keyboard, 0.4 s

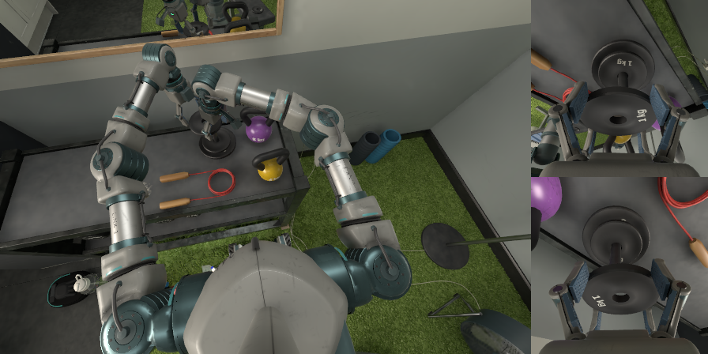R -171 596 451, -11 99 9, -54 1 -84, 80. L -262 595 509, 14 99 -9, 54 0 84, 80. Base. Head -12 66. Camera 1589, 1 92 40, 100 -1 0

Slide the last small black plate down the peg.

R> d5 r1 s1 x2 L> d5 r2 x2 B 3 -6 0.0
